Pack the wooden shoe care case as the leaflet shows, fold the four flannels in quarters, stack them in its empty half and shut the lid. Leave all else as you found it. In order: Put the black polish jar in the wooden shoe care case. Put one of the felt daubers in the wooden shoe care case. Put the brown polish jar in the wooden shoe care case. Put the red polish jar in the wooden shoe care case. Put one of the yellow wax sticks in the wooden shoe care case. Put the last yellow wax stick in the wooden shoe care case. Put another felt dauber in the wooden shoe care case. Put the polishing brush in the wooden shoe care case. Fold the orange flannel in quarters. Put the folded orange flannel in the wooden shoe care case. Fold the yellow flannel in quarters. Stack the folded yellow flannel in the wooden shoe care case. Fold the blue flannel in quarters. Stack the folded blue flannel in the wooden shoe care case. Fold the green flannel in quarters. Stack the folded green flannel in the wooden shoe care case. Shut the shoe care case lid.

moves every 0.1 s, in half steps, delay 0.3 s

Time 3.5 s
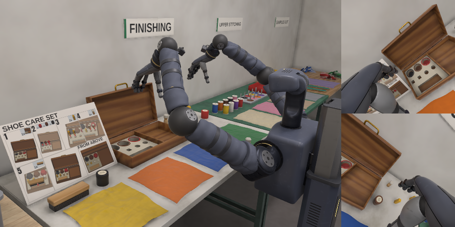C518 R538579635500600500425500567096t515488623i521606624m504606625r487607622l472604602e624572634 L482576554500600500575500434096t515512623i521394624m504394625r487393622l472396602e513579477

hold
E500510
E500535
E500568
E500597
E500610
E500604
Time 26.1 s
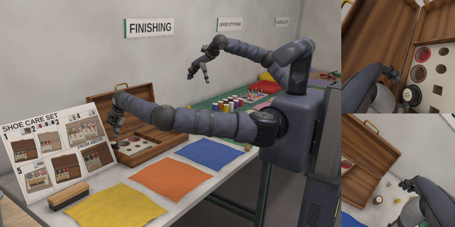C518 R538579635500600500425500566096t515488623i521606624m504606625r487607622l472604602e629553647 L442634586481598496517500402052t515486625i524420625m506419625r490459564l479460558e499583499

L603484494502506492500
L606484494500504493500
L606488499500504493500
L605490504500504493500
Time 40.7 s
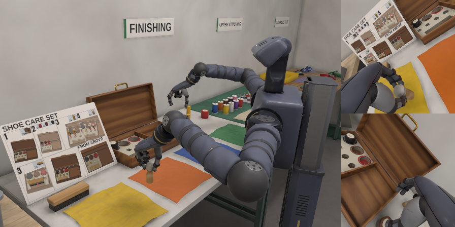C518 R515618645500600500404500528066t515506624i524588625m506587625r490541566l478539560e612583672 L487625487501600501584500446020t515472624i524437625m506437625r490458556l478458551e549588406

R509574517
R505558509
R503538508
R501520504
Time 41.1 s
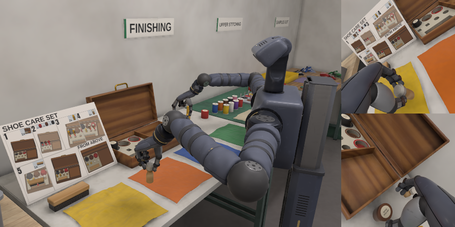C518 R521634654500600500404500528066t515506624i524588625m506587625r490541566l478539560e622588672 L487625487501600501584500446020t515472624i524437625m506437625r490458556l478458551e549588406

hold
hold
hold
R502514500
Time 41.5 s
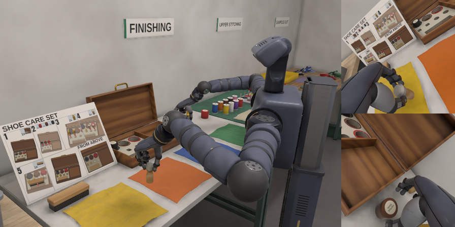C518 R522644656500600500404500529066t515506624i524588625m506587625r490541566l478539560e623589672 L487625487501600501584500446020t515472624i524437625m506437625r490458556l478458551e549588406

R502530500
R502540500
R502536500e494498501 Lt502488497i498508498m500504499r500499500
R502522500
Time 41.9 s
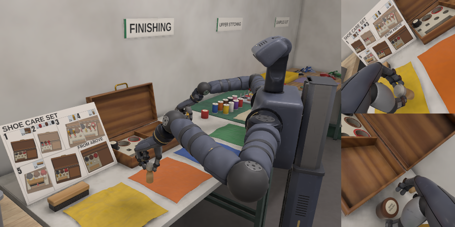C518 R522646656500600500404500528066t515506624i524588625m506587625r490541566l478539560e623589672 L487625487501600501584500446020t515472624i524437625m506437625r490458556l478458551e549588406

R500506500500500500500
hold
hold
Rt500504500i500496500m500496500
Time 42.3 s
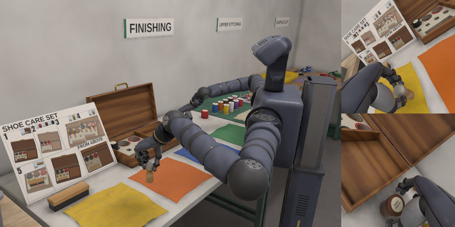C518 R522652656500600500404500529066t515506624i524588625m506587625r490541566l478539560e622589672 L486625487500600501584500446021t516472624i524437626m506437625r490457556l478458551e549587406

Rt500505500i500495500m500495500
Ri500495500m500495500
Rt500504500i500495500m500495500
Rt500504500i500495500m500495500
Rt500504500i500495500m500495500
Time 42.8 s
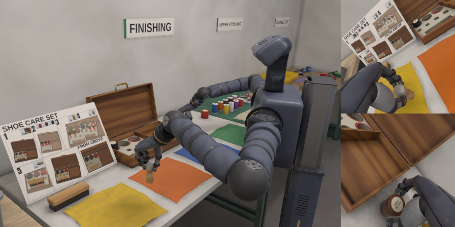C518 R522652656500600500404500528059t515510624i524584625m506583625r490541566l478539560e622590672 L487625487501600501584500446021t516472624i524437626m506437625r490457556l478458551e549587406

Rt500504500i500495500m500495500
Rt500504500i500495500m500495500
Rt500504500i500495500m500495500
Rt500500499i500499500m500499500
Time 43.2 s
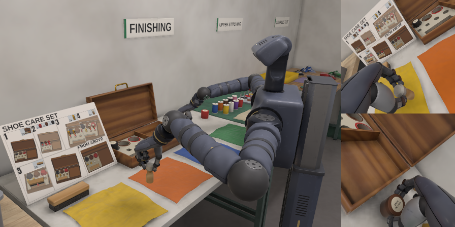C518 R522652656500600500404500528049t515514624i524578625m506578625r490541566l478539560e622590672 L486625487501600501584500446021t516472624i524437626m506437625r490457556l478458551e549587406

Rt500508499i500497500m500497499r500500499l501500499
Rt501516498i499494499m500494498r500500497l501500497
Rt501522496i499491498m500491497
Rr500500497l501500497 Lt500488497
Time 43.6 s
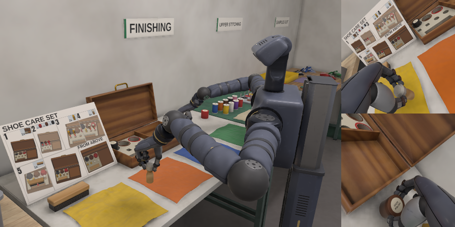C518 R522652656500600500404500528046t515514624i524575626m506575626r490541566l478539560e622590672 L486625487501600501584500446021t516472624i524437626m506437625r490457556l478458551e549587406

Rt501521496i499489498m500489497r500500497l501500497
hold
Rr500500497l500500498
R500496500
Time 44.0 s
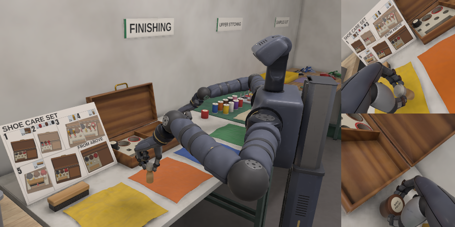C518 R522652656500600500404500528042t515517624i524574625m506575625r490540563l479539556e622590672 L486625487501600501584500446021t515472624i524437626m506437625r490457556l478458551e549587406

R500482498r500500497l500500498
R498462498500498500500
R495436497500496500500
R491420493500496500500r499501498l500501499
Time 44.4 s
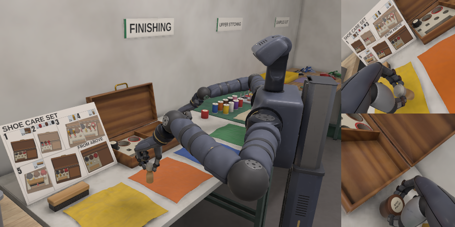C518 R522651656500600500404500528042t515517624i524574625m506574625r491540559l479539554e622590672 L486625487501600501584500446021t515472624i524437626m506437625r490457556l478458551e549587406

R475424480500492500500
R456438466500490500500
R443462456500488500500r500502499l500501499e433480500 Lt502488496
R434480449500486500500e423478497
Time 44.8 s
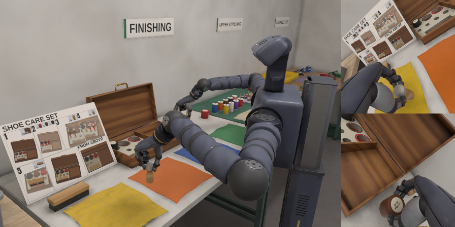C518 R521638655500600500403500526042t515517624i524574625m506574625r490541557l479540552e622588672 L487625487500600501584500446021t515472624i524437626m506437625r490457556l478458551e549587406

R431492446500486500500
R431496444500486500500
R433498443500488500500
R431496444500488500500
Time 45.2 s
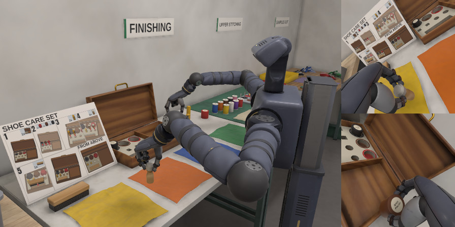C518 R508630645500600500401500517042t515517624i524574625m506574625r490542556l478541551e609584672 L486625487501600501584500446020t515472624i524437626m506437625r490457556l478458551e549588406

R431498444498486502500
R431498446498486502500
R431498448500488500500
R429498448500488500500e424490463
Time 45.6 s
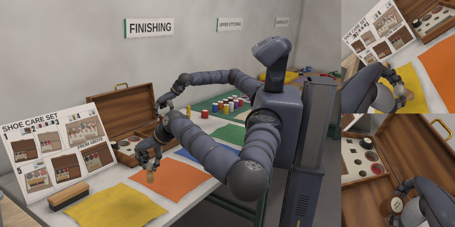C518 R493630633501600500400501507042t515517624i524574625m506574625r490543556l478541551e591582669 L486625487500600501584500446020t515472624i524437626m506437625r490457556l478458551e549588406

R429500448500488502500
R429502448500486502500
R429502448500486502500
R428502450500488500500
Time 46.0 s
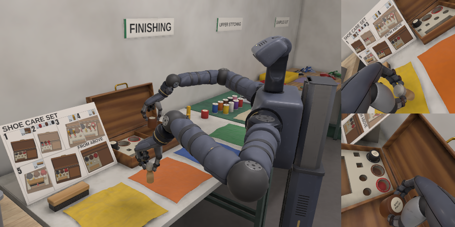C518 R478630622501600500400501498042t515517624i524574625m506574625r490543556l478541551e575581663 L486625487501600501584500446020t515472624i524437626m506437625r490457556l478458551e549588406

R428502450500488500500
R428504450500488502500
R430510452500488502500
R437520457500488502500
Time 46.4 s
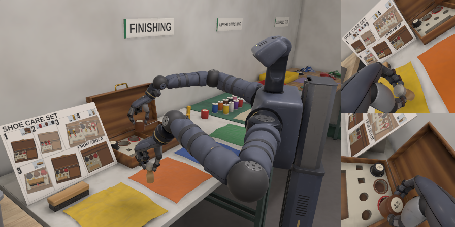C518 R463631611501600500401501488042t515517624i524574625m506574625r490543556l478541551e560582653 L486625487500600501584500446020t515472624i524437626m506437625r490457556l478458551e549588406

R455538470500492502500
R476552485 Lt502488497m499505498
R491548497
R498534500
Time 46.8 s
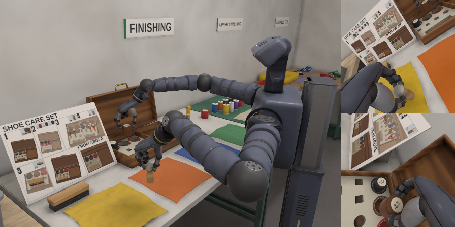C518 R448634601501600500402501479042t515517624i524574625m506574625r490543556l478541551e547585639 L486625487500600501584500446020t515472624i524437626m506437625r490457556l478458551e549588406

R500518502
hold
hold
hold
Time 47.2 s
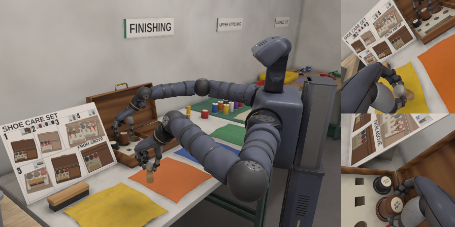C518 R446643600500600500402500478042t515517624i524574625m506574625r490543556l478541551e544590635 L486625487501600501584500446020t515472624i524437626m505437625r490457556l478458551e549588406

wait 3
R502498500
hold
hold
R500498500
hold
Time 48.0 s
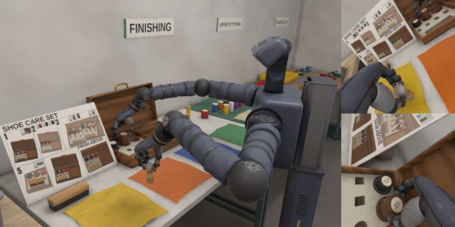C518 R446644600500600500402500479042t515517624i524574625m506574625r490543556l478541551e544590635 L486625487501600501584500446020t515472624i524437626m505437625r490457556l478458551e549588406

hold
R498500500
R496502501 Lt501489498
R498504500
R500504500
R500506502
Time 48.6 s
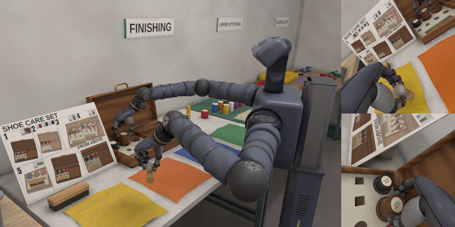C518 R446643600500600500402500479042t515517624i524574625m506574625r490543556l478541551e544590635 L486625487501600501584500446020t515472624i524437626m505437625r490457556l478458551e549588406

R500506502
R500506500
R500508500
R500510500
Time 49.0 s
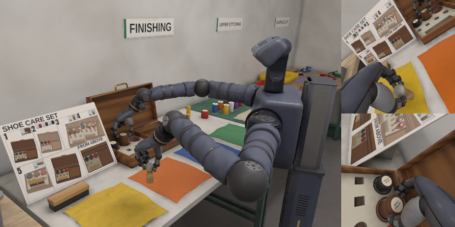C518 R446645600500600500402500479042t515517624i524574625m506574625r490543556l478541551e544591635 L486625487501600501584500446021t515473624i524437626m505437625r490457556l478458551e549588406

R500508500
R502506500
R502504500
R500506500
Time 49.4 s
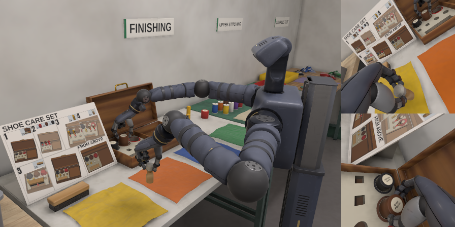C518 R446646600500600500402500479042t515517624i524574625m506574625r490543556l478541551e544592634 L486625487501600501584500446021t515473624i524437626m505437625r490457556l478458551e549588406

R500506500
R500506500
R500504500
R500506500
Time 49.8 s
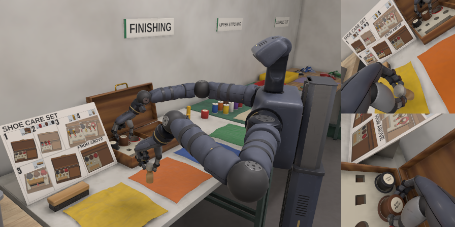C518 R446648600500600500402500479042t515517624i524574625m506574625r490543556l478541551e544593635 L486625487501600501584500446021t515473624i524437626m505437625r490457556l478458551e549588406

hold
R500502500
hold
hold
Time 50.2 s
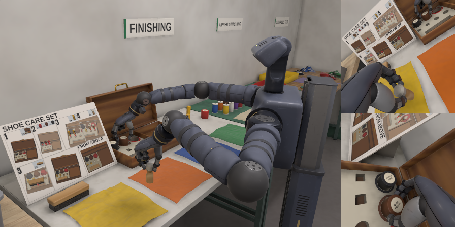C518 R446649600500600500402500479042t515517624i524574625m506574625r490543556l478541551e544593634 L486625487501600501584500446021t515473624i524437626m505437625r490457556l478458551e549588406

hold
hold
R500502500
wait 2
Rt501516497i499492498m500492498
Rt500505500i500497500m500497500
Rt500499500i500501500m500501500
Rt500498500i500502500m500502500
Rt500497500i500503500m500504500
Ri500503500
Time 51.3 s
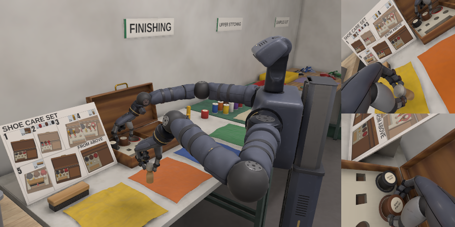C518 R446650600500600500402500479044t515516624i524574625m506574626r490543556l478541551e544594634 L487625487501600501584500446021t515473624i524437626m505437625r490457556l478458551e549588406

hold
Rm500503500
Rm500503500
Rm500503500
Rm500503500
hold
Lt500488497i499508497m501504499
R500500500
R500488500m499502500
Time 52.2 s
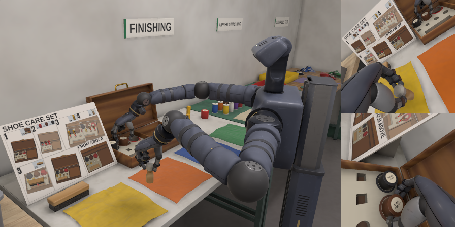C518 R446650600500600500402500479051t515512625i524578625m506578625r490543556l478541551e544594634 L487625487500600501584500446021t515473624i524437626m505437625r490457556l478458551e549588406

R502476500
R502468500t500501500i500501500r500499502l500499501
R502470500m501499500r500499504l500499503
R500482500r500497505l501497504
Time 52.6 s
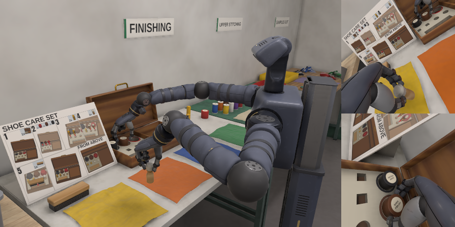C518 R446649600500600500402500479052t515512625i524578625m506580625r490543556l478541551e544593634 L486625487501600501584500446020t514473624i524438625m506437625r490457556l478458551e549588406

R500494500t500501500r500499506l501499505
Rt500501500 Lt503488497m499505498
Rr500501503l500500502
R502496500t500496500i499505500m500504500r500500502l500500502
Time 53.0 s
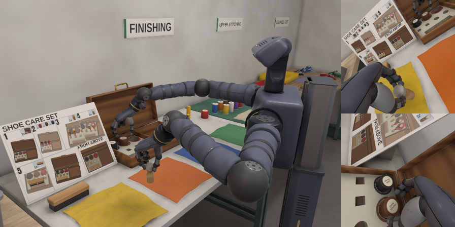C518 R446644600500600500402500479051t515513625i524579625m506580625r490541560l478540554e544591635 L487625487501600501584500446020t514473624i524438625m506437625r490457556l478458551e549588406

R506478499t500493500i499509500m500508500r500500502
R514460502t500493500l500500502
R532444513500504500500i500504500
R551442529500508500500
